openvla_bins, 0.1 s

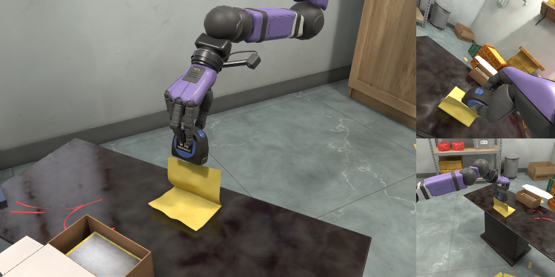R -33 -7 760, -9 92 39, -52 30 -80, 26, tips 15 26 122, 24 67 123, 6 67 122, -8 28 65, -17 31 57. Base. Camera 974, -1 -85 -53

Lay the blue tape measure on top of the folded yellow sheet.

127 132 130 125 128 129 31 128 128 128 128 128 128 128 128 128 128 128 128 128 128 128 128 128 128
